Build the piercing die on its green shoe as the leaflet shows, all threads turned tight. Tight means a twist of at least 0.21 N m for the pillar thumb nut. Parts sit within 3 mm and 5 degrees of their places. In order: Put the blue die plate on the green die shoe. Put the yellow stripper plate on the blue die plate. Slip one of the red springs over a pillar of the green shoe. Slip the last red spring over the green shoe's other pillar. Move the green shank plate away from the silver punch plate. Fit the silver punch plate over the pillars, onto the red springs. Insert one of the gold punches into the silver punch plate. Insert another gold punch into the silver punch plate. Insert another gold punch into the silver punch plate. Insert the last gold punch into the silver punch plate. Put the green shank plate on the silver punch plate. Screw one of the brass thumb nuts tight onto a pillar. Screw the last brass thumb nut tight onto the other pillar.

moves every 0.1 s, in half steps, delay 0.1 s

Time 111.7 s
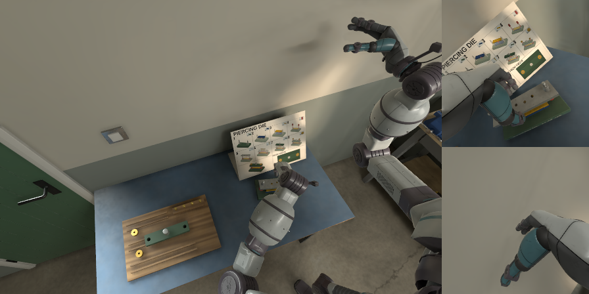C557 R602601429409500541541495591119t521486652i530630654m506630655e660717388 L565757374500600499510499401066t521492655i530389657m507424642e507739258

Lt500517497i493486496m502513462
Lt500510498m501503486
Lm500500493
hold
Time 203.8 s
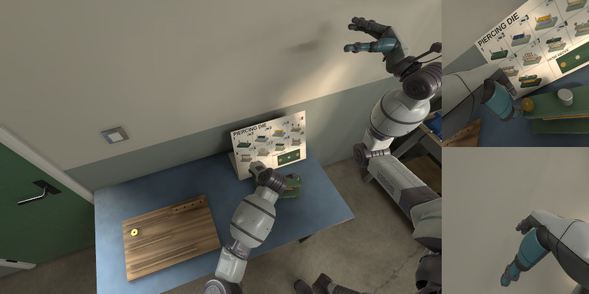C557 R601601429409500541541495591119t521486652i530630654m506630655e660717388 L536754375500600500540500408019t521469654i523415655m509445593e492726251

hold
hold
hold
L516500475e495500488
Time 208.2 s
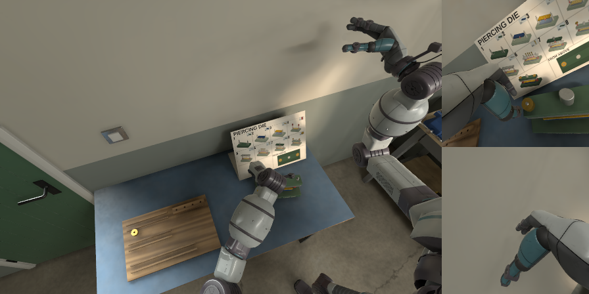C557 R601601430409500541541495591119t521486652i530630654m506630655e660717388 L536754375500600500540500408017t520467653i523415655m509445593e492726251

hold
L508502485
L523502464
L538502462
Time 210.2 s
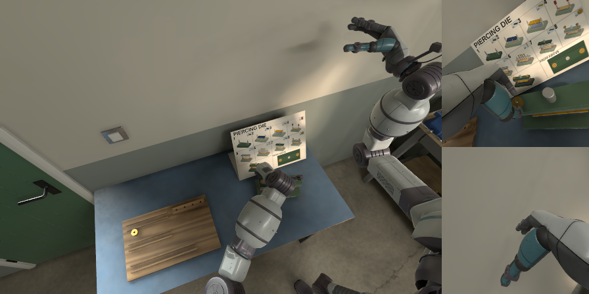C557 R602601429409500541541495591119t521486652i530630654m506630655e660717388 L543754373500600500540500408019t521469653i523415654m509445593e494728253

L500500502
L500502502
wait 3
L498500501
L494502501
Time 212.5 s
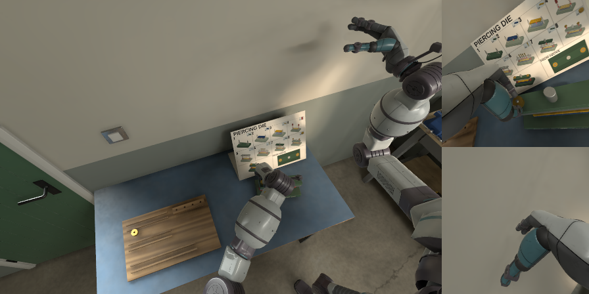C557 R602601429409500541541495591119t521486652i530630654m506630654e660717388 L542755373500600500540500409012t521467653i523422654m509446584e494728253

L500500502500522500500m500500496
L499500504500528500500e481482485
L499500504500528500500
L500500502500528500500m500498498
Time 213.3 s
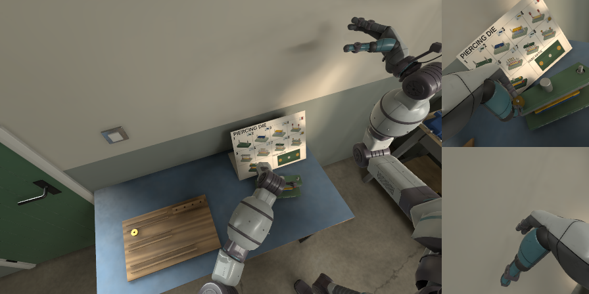C557 R602601429409500541541495591119t521486652i530630654m506630655e660717387 L542755373500600500507500400013t523466653i523422654m509444578e489723248

L501500502500530500500
L501500502500530498500
L501500502500528498500
L502500500500528498500
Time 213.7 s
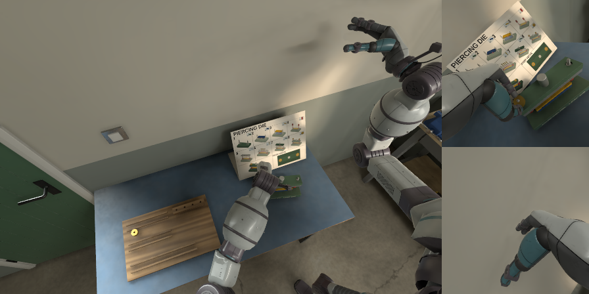C557 R602601429409500541541495591119t521486652i530630654m506630655e660717387 L542754373500600500487500401012t523465653i523422654m509444578e487720247

L504500501500528500500e489482502
L504500501500530500500
L504500501500530500500t500475492
L504500501500530498500
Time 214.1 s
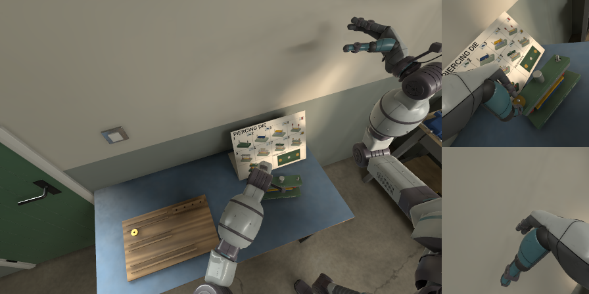C557 R601601429409500541541495591119t521486652i530630654m506630655e660717388 L542754374499600500468500405012t524465652i523422654m509444578e485717248

L504502501500530498500
L504502499500530498500
L504502499500530500500
L504502499500530500500
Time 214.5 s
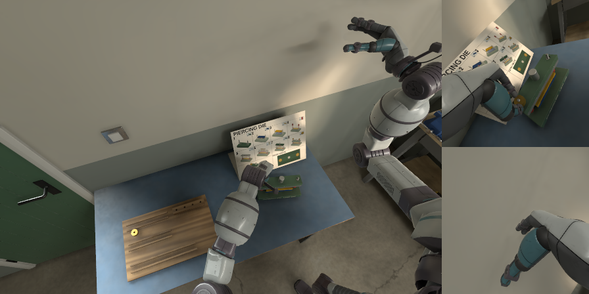C557 R601601429409500541541495591119t521486652i530630654m506630655e660717388 L542754374500600500450500414011t525464652i523422654m509444578e485715249

L504502499498530500500t497476492i504525490
L504502499498530500500
L502504499500530500500t497479493i504522492
L500510498500528500500t501484495m500500501
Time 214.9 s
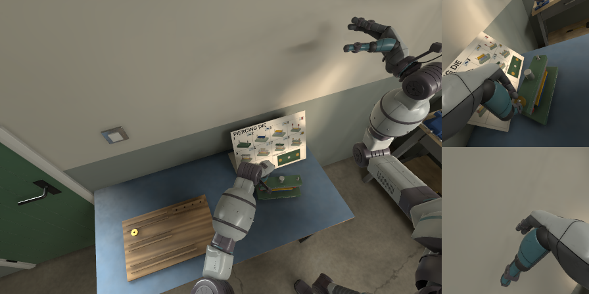C557 R602601429409500541541495591119t521486652i530630654m506630654e660717387 L543753374499600500433500426000t524457650i525429652m509444578e486714252

L500510498498528500500
L502512499498530500500t499483494i503518493
L502512499498530500500t498484495i503517494
L503512497498530500500t497488496i502514495e507494520
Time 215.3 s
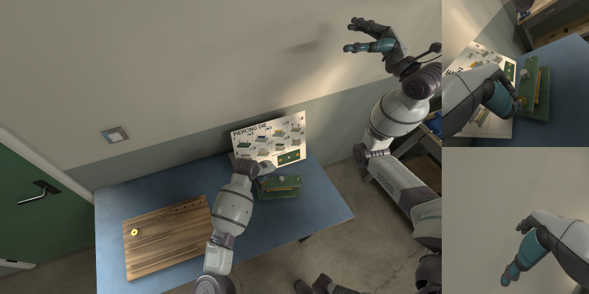C557 R602601429409500541541495591119t521486652i530630654m506630655e660717387 L543753374500600501420501440000t527456651i524428652m509444579e487713256

L503512497498530501500t497490497i502512496m500500499
L503512495498524501500t496495498i501508497
L503512495498516500500t496498500i501505499
L503512495498512500500t495500500i500502499
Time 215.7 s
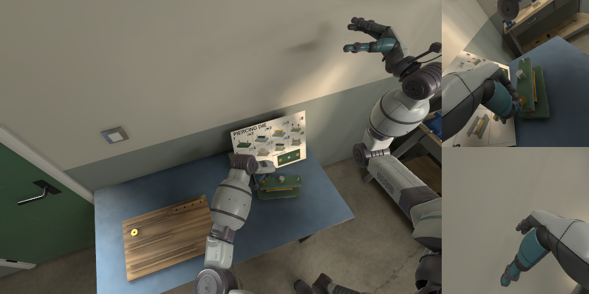C557 R602602429409500541541495591119t521486652i530630654m506630655e660717387 L543753375500600501411501454000t527456651i524428653m509444578e488712259

L501512494498512501500t495501500i500502500
L501514494498512501500t495502500i500501500
L501514496496512501500
L499514494496518501500
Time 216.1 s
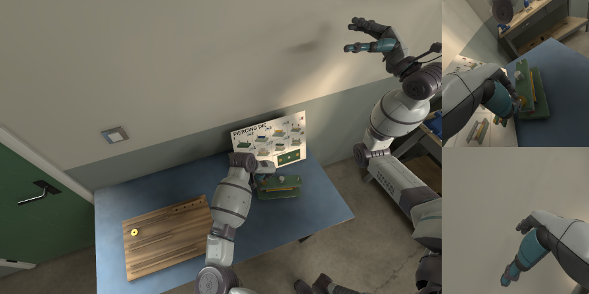C557 R602601429409500541541495591119t521486652i530630654m506630654e660717387 L543753375500600501408501461000t523457651i524429653m509444578e489712261

L499514494498522501500
L499514494498516501500
L500514492498508501500t500499500
Li500502500
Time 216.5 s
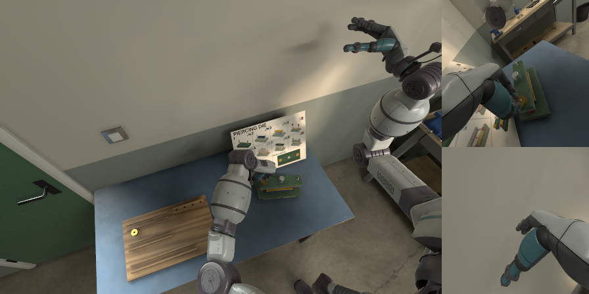C557 R602602429409500541541495591119t521486652i530630654m506630655e660717387 L543753375501600501404501471001t522458651i524428653m509444578e491711264

hold
L500500500500500500500
Li500502499
hold
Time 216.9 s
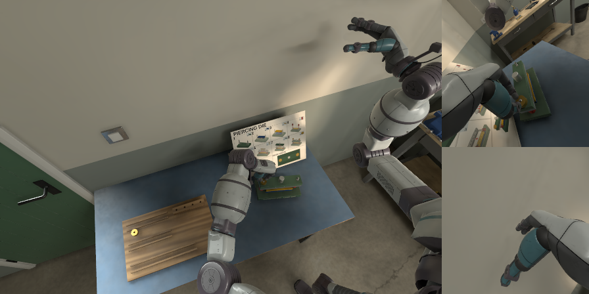C557 R602602429409500541541495591119t521486652i530630654m506630655e660717388 L543753375501600502404502471000t522457651i525429653m509444578e491712264

Lt500496500i501504499
hold
hold
Lt500501500i500502500m500501502
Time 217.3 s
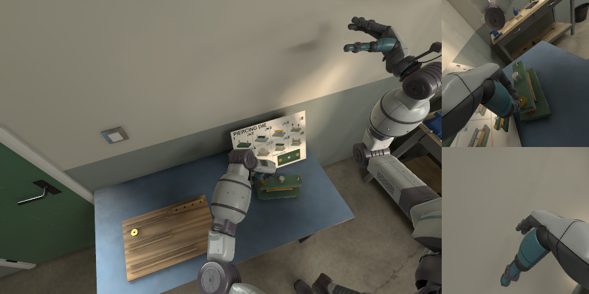C557 R602601429409500541541495591119t521486652i530630654m506630655e660717388 L543753375501600502404501472000t522454651i525429653m509444578e491711264

L499502498t500510501i499492501m500500502
Lt499518502i497483501m500503509
Lt499519502i497481501m499501513
Li498486501
Li499494500
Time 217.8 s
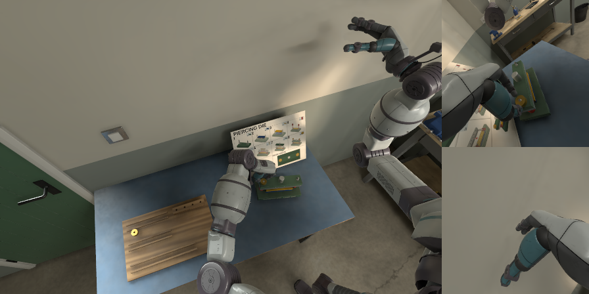C557 R602601429409500541541495591119t521486652i530630654m506630655e660717388 L543753375501600501404501472022t521472653i522413655m509447589e491711264

hold
Lm500500501
hold
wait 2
L500482502t500498500i500501500
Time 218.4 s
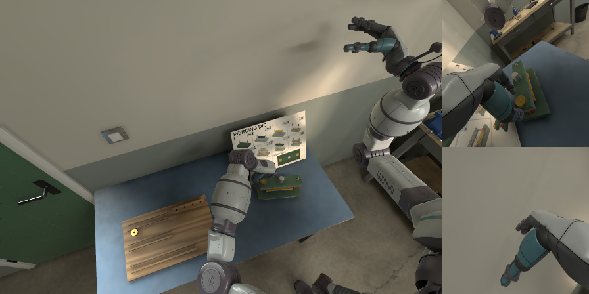C557 R602601429409500541541495591119t521486652i530630654m506630655e660717388 L543753375501600501404501472028t521475653i522409655m508446593e491711264

L498468501t500495499i500503500m500500499
L499474494500498502500t500499500i500501500m500499500
L503498486496498501500
L503518488m500500501
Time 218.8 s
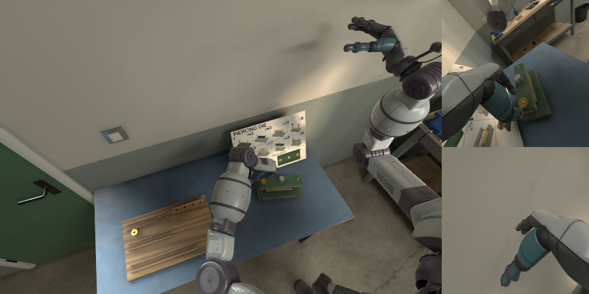C557 R602601429409500541541495591119t521486652i530630654m506630655e660717387 L543749374500600500404500471025t521473653i522410655m508445592e490710263

L501522496
L500526500
L502522500
L502516500
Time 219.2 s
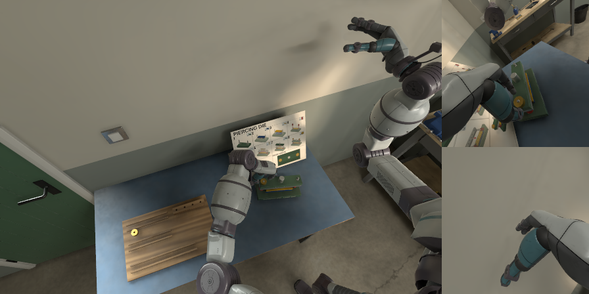C557 R602601429409500541541495591119t521486652i530630654m506630655e660717388 L543753373500600500404500471026t521474653i522410655m508446593e490712263

L500508500
hold
L500502500
hold
L500502500
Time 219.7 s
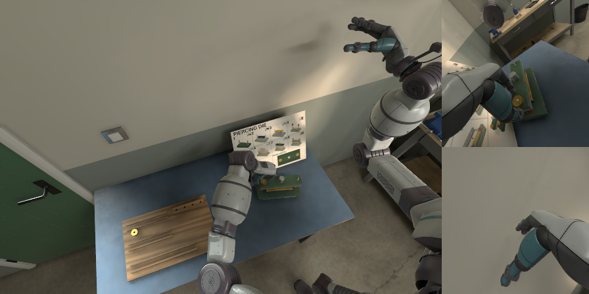C557 R602601429409500541541495591119t521486652i530630654m506630655e660717388 L543754373500600500404500471026t521474653i522410655m508446593e491712263

hold
hold
L500500500500468500500t500497500i500503500e484500473
L498502500500436500500t501493499i501505499m500500499
L499502498500416500500t500498500i500501500m500499500
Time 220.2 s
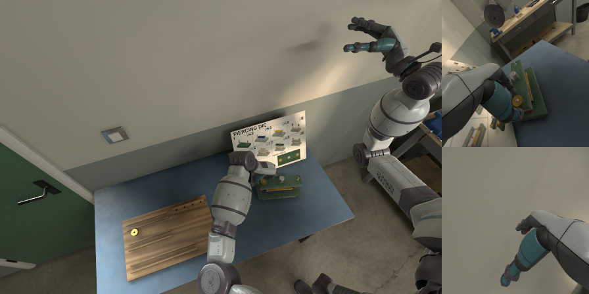C557 R602602430409500541541495591119t521486652i530630654m506630654e660717388 L543755374500600499409500458024t521473653i522411655m508446593e488713258

L499500498502412500500t500497500i500502500m500499500
L500498500502412500500t501492498i501508499m500500498
L500500502502414499500t500501500i500499500m500500501
L500500500502414499500i500499500m500500501
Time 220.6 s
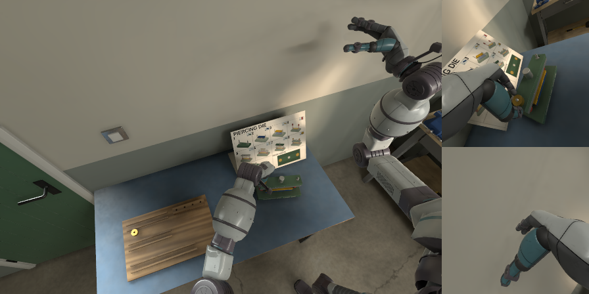C557 R602601429409500541541495591119t521486652i530630654m506630655e660717388 L543755373500600499450499414015t522466653i523416654m508445592e485715249

L500502500502412500500t500506501i499496501
L500498500501410502500
L502498499501412502500t500501500
L500498498501426502500
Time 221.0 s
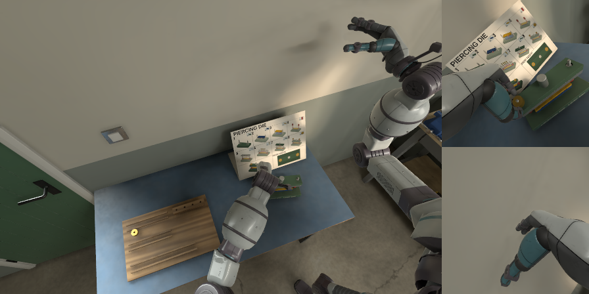C557 R602601429409500541541495591119t521486652i530630654m506630655e660717388 L542755373501600499509499400023t521472653i522412655m508445593e489722250

L500500498501446502500
L500500500501470502500
hold
hold
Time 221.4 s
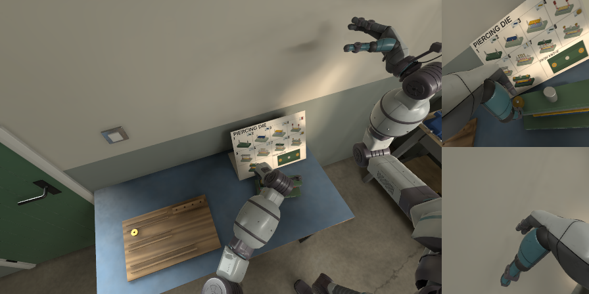C557 R602601429409500541541495591119t521486652i530630654m506630654e660717388 L543755373501600501541501409022t521471653i522412655m508445593e493726253

Lt500498500i500502500
Lt500495500i501505500
Li501506500
Lt500501500i501506500
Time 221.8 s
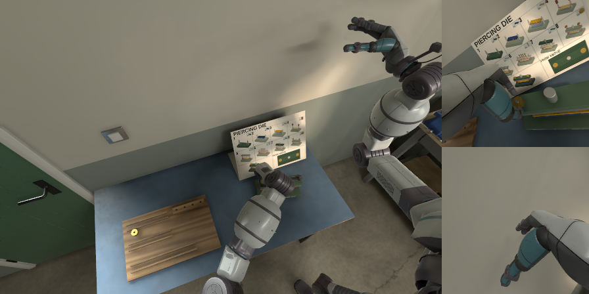C557 R602601429409500541541495591119t521486652i530630654m506630655e660717388 L543755373500600501541501409019t521470653i523415655m508445593e493726253

Lt500501500i500505500
Lt500494499i500505499m500500499
Lt502482496i502513496m500500496
Lt502480495i503516495
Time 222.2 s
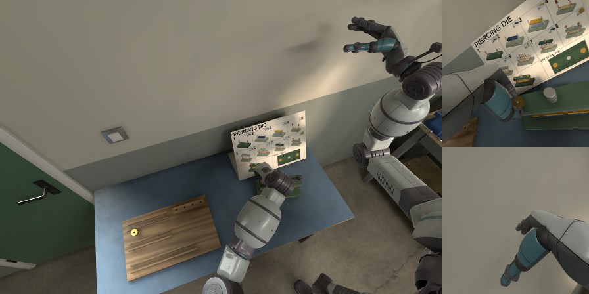C557 R602601429409500541541495591119t521486652i530630654m506630655e660717388 L543755373500600501541501409016t521469653i523421655m508445593e493726253

Lt502482496i502514496m500500496
Lt502482495i502515495m500500496
Lt502481495i502516495m500500496
Lm500500496
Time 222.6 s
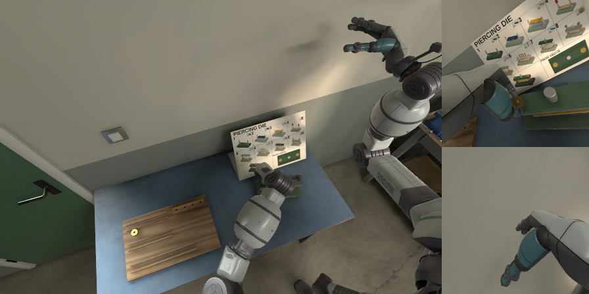C557 R602601429409500541541495591119t521486652i530630654m506630655e660717388 L543755373500600501541501409014t521467653i523422654m509445587e493726253

Lt502478494i503519493m500500496
Lt503474492i504523491m500500496
L500500500500510500500t503473492m500500496
L500500502500520500500t503472491i504524491m500500496
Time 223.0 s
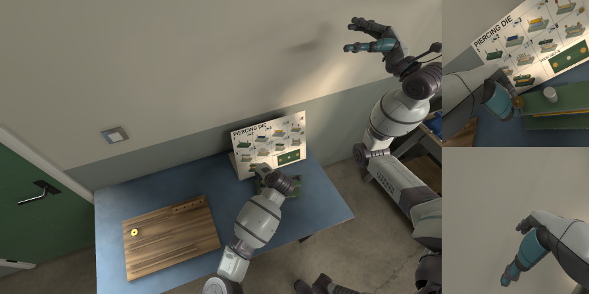C557 R602601429409500541541495591119t521486652i530630654m506630655e660717388 L543755373500600501540501408013t521467653i523422654m509445582e493726252

L500500502500528500500t503471491i504526491m500499497
L500500502500528500500
L500500502500528500500e483482486
L500500502500528498500
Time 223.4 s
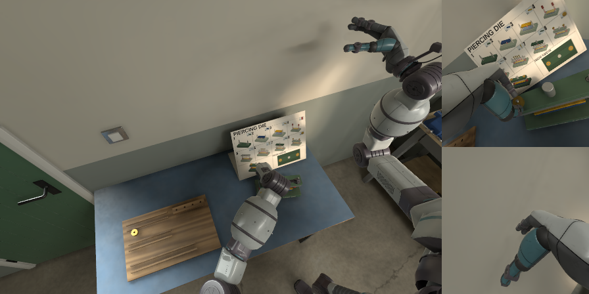C557 R602601429409500541541495591119t521486652i530630654m506630655e660717388 L542755373499600500523500403013t524466653i523422654m509444579e490723250

L500500502500530498500
L500500502500530498500
L500500502500530500500t496472491
L500500502500528500500
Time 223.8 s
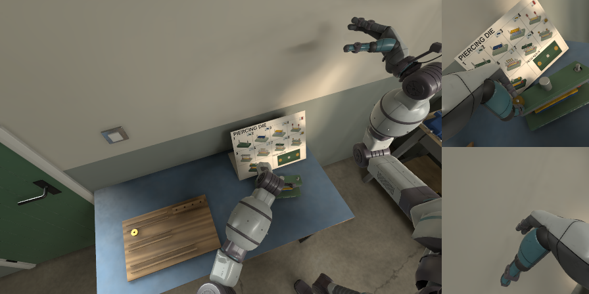C557 R602601429409500541541495591119t521486652i530630654m506630655e660717387 L542755373500600500503500400012t527466653i523422654m509444579e487720248

L500500502500528500500t495474492i505524491
L500500502500530498500
L500500502500530498500t494475492i504524491
L500500502500530498500
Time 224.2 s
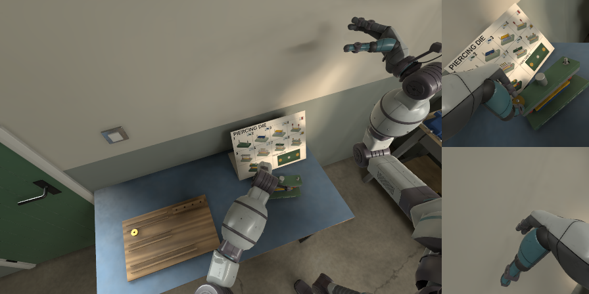C557 R602601429409500541541495591119t521486652i530630654m506630655e660717387 L542755373500600500483500401012t527465653i525422655m509444579e486718247

L501500502500524500500
L500500502500516500500t493476492
L500500502500512500500e496490501
L500500502500510498500
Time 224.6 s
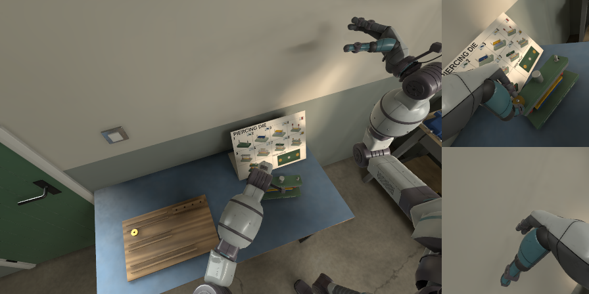C557 R602601429409500541541495591119t521486652i530630654m506630655e660717387 L543755373500600500470500405012t527465653i523422654m509444579e485716248

L500500502500510500500
L500500502500512500500t491476492
L500500502500518500500
L500500502500524500500
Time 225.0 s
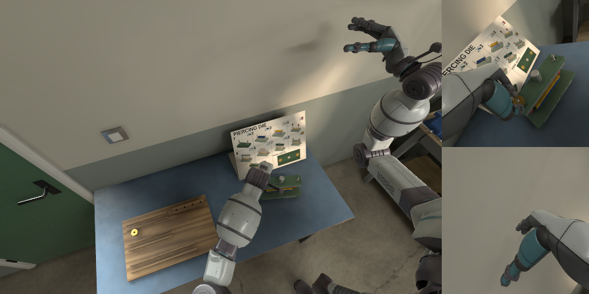C557 R602601429409500541541495591119t521486652i530630654m506630655e660717387 L543755373500600500463500407012t527465653i523422654m509444579e484715248

L501502502500524500500
L502502500500518498500
L500502500500512498500
L500502500500512500500t490476492
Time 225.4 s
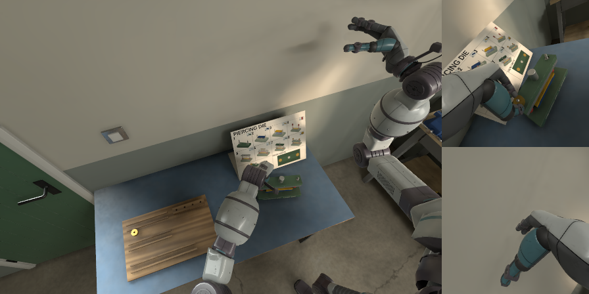C557 R602601429409500541541495591119t521486652i530630654m506630655e660717387 L543755373500600500452500413012t526465653i523422654m509444579e484714249

L502502500500512500500
L502502500500512500500i505525490
L500502502500512500500
L498502501500512500500
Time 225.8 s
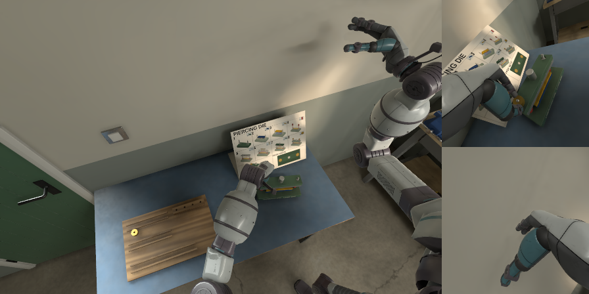C557 R602601429409500541541495591119t521486652i530630654m506630655e660717387 L543755373500600500446500416012t523465653i524422654m509444579e485714250

L500502502500512498500
L500502502502512499500t493475492i503527490
L500502500502512500500t494474491i504528489
L500502502500512500500
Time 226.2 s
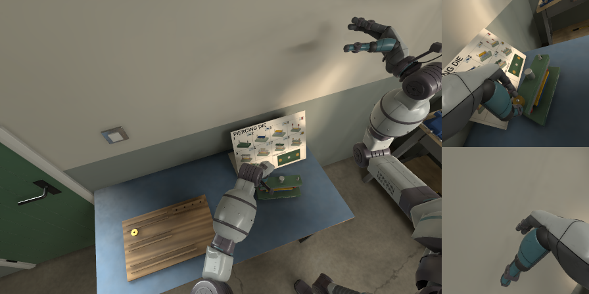C557 R602601429409500541541495591119t521486652i530630654m506630655e660717387 L543755373500600500440500420012t523465653i523422654m509444579e485714250

L500502502500518500500e500492510
L500502502500524500500
L500502502500530500500t493475492i503527490
L500502500500530500500
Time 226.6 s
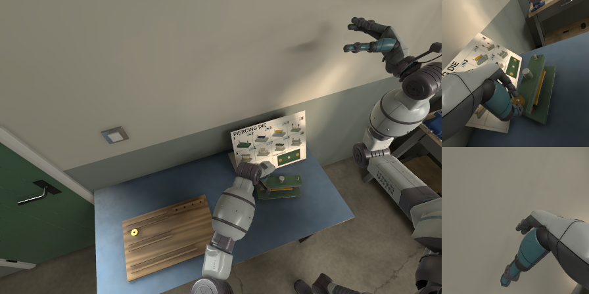C557 R602601429409500541541495591119t521486652i530630654m506630655e660717388 L543754374500600500431500428012t523465653i526422655m509444579e485712253

L500502500500524498500i502526490
L500504500500518498500
L499508496498514500500t508488497i501519493
L497510495498512501500t510491498i502511496
